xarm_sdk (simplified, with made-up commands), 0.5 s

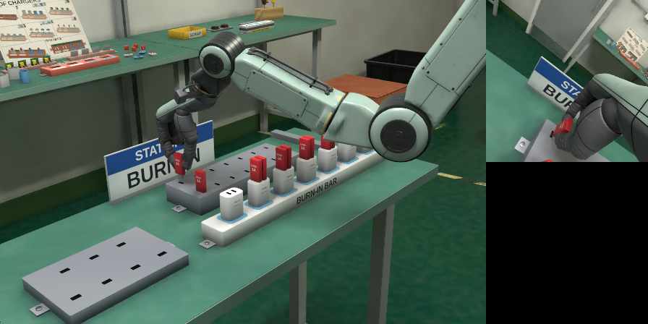R 724 15 92, 0 0 -100, 95 -32 0, 8, tips 19 36 148, 21 73 150, 8 52 82, -14 49 74. Camera 119 976 540, 40 -84 -38, -91 -42 -3
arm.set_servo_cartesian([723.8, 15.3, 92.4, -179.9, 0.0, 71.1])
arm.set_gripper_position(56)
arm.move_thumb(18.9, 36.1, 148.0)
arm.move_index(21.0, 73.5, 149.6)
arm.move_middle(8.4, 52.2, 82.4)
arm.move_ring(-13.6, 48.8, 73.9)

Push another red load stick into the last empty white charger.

arm.set_servo_cartesian([676.3, 39.0, 151.7, -179.9, 0.0, 70.3])
arm.set_gripper_position(0)
arm.move_thumb(20.3, 51.1, 143.4)
arm.move_index(23.1, 59.2, 144.8)
arm.move_middle(8.5, 52.8, 77.0)
arm.move_ring(-13.7, 50.7, 68.5)
